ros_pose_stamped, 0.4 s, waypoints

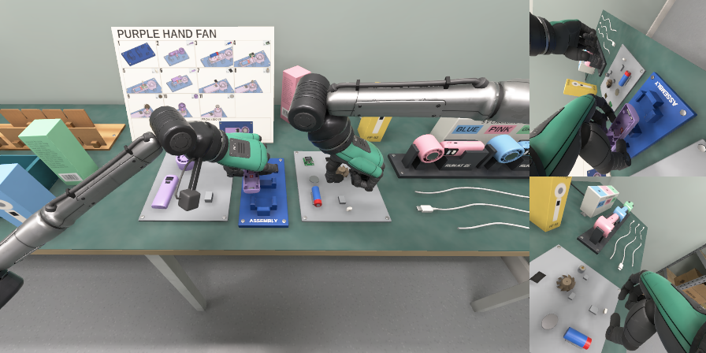R 465 -173 84, 0 -3 -100, 0 -100 3, 13, tips 17 27 107, 17 67 108, 6 43 74, -10 40 66, -22 39 59. L 511 30 61, 44 -1 -90, -5 100 -3, 18, tips 17 -23 107, 17 -68 108, 6 -45 62, -10 -43 56, -22 -42 51. Base. Head 0 39. Camera 156 0 451, 66 0 -75, 0 -100 0
right_pose: {position: {x: 0.4654, y: -0.1731, z: 0.0838}, orientation: {x: 1.000, y: 0.001, z: 0.000, w: 0.015}}
right_gripper: {position: 0.0131}
right_thumb: {thumb_x: 0.0173, thumb_y: 0.0271, thumb_z: 0.1066}
right_index: {index_x: 0.0175, index_y: 0.0668, index_z: 0.1077}
right_middle: {middle_x: 0.0061, middle_y: 0.0435, middle_z: 0.0744}
right_ring: {ring_x: -0.0097, ring_y: 0.0397, ring_z: 0.0661}
right_little: {little_x: -0.0216, little_y: 0.0390, little_z: 0.0590}
left_pose: {position: {x: 0.5107, y: 0.0296, z: 0.0612}, orientation: {x: -0.027, y: 0.974, z: -0.010, w: 0.223}}
left_gripper: {position: 0.0183}
left_thumb: {thumb_x: 0.0174, thumb_y: -0.0235, thumb_z: 0.1068}
left_index: {index_x: 0.0172, index_y: -0.0682, index_z: 0.1078}
left_middle: {middle_x: 0.0065, middle_y: -0.0454, middle_z: 0.0625}
left_ring: {ring_x: -0.0099, ring_y: -0.0426, ring_z: 0.0560}
left_little: {little_x: -0.0218, little_y: -0.0418, little_z: 0.0510}
base: {forward: 0.0000, left: 0.0000, turn_left: 0.000}
head: {pan: 0.001, tilt: 0.680}

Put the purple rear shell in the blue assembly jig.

right_pose: {position: {x: 0.4651, y: -0.1732, z: 0.0838}, orientation: {x: 1.000, y: 0.001, z: 0.000, w: 0.015}}
right_gripper: {position: 0.0133}
right_thumb: {thumb_x: 0.0173, thumb_y: 0.0270, thumb_z: 0.1066}
right_index: {index_x: 0.0175, index_y: 0.0672, index_z: 0.1074}
right_middle: {middle_x: 0.0060, middle_y: 0.0436, middle_z: 0.0748}
right_ring: {ring_x: -0.0098, ring_y: 0.0396, ring_z: 0.0661}
right_little: {little_x: -0.0214, little_y: 0.0389, little_z: 0.0586}
left_pose: {position: {x: 0.5017, y: 0.0010, z: 0.0604}, orientation: {x: -0.002, y: 0.975, z: -0.016, w: 0.223}}
left_gripper: {position: 0.0033}
left_thumb: {thumb_x: 0.0176, thumb_y: -0.0344, thumb_z: 0.1031}
left_index: {index_x: 0.0192, index_y: -0.0563, index_z: 0.1030}
left_middle: {middle_x: 0.0065, middle_y: -0.0446, middle_z: 0.0629}
left_ring: {ring_x: -0.0100, ring_y: -0.0435, ring_z: 0.0556}
left_little: {little_x: -0.0213, little_y: -0.0413, little_z: 0.0512}
base: {forward: 0.0000, left: -0.0001, turn_left: 0.000}
